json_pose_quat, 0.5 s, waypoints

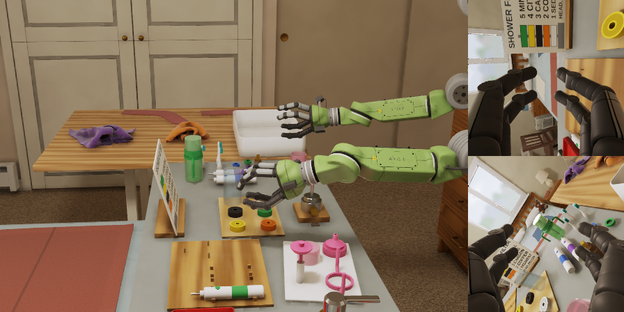R 627 -218 995, 99 5 -14, -8 -63 -78, 84, tips 18 -50 147, 18 50 147, -18 50 147, -18 -49 147. L 658 285 963, 93 -1 -37, -37 -4 -93, 24, tips 18 20 147, 18 -20 147, -18 -20 147, -18 20 147. Base. Camera 438 1514 1517, 19 -92 -35, -98 -20 0
{"right": {"position": [0.627, -0.218, 0.995], "rotation": [0.300, -0.688, 0.311, -0.583], "gripper": 0.084, "thumb": [0.018, -0.050, 0.147], "index": [0.018, 0.050, 0.147], "middle": [-0.018, 0.050, 0.147], "ring": [-0.018, -0.049, 0.147]}, "left": {"position": [0.658, 0.285, 0.963], "rotation": [0.385, -0.594, 0.575, -0.410], "gripper": 0.024, "thumb": [0.018, 0.020, 0.147], "index": [0.018, -0.020, 0.147], "middle": [-0.018, -0.020, 0.147], "ring": [-0.018, 0.020, 0.147]}, "base": [0.000, 0.000, 0.000]}

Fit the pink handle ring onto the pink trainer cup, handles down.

{"right": {"position": [0.569, -0.208, 0.933], "rotation": [0.222, -0.750, 0.045, -0.621], "ring": [-0.018, -0.050, 0.147]}, "left": {"position": [0.624, 0.286, 0.945], "rotation": [0.396, -0.341, 0.834, -0.176]}}
